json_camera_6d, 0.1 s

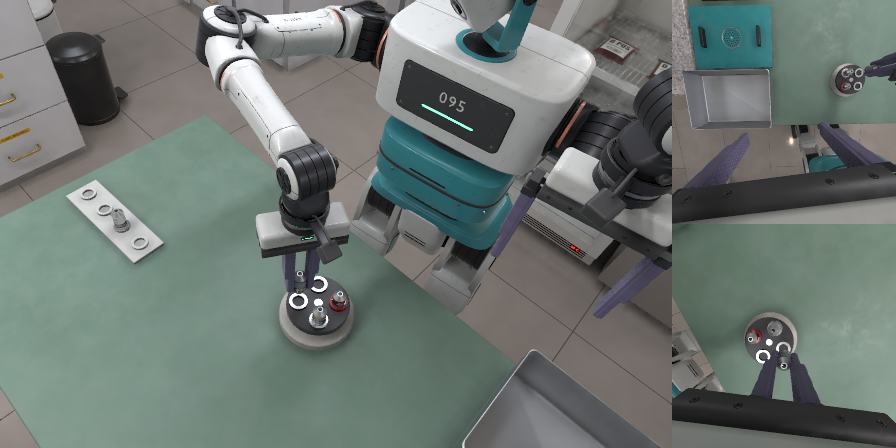R -62 96 816, -10 62 78, -96 16 -25, 22. L 270 64 614, -10 62 78, -80 -51 31, 128. Base. Camera 824, 10 -62 -78
{"right": {"position": [-0.062, 0.096, 0.816], "rotation": [0.278, 0.766, -0.579, -0.956, 0.160, -0.247], "gripper": 0.022}, "left": {"position": [0.270, 0.064, 0.614], "rotation": [-0.588, 0.595, -0.548, -0.803, -0.512, 0.306], "gripper": 0.128}, "base": [0.000, 0.000, 0.000]}

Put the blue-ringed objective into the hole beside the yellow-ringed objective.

{"right": {"position": [-0.063, 0.102, 0.828], "rotation": [0.277, 0.766, -0.580, -0.956, 0.159, -0.246], "gripper": 0.000}, "left": {"position": [0.270, 0.064, 0.614], "rotation": [-0.588, 0.595, -0.548, -0.803, -0.512, 0.306], "gripper": 0.128}, "base": [0.000, 0.000, 0.000]}
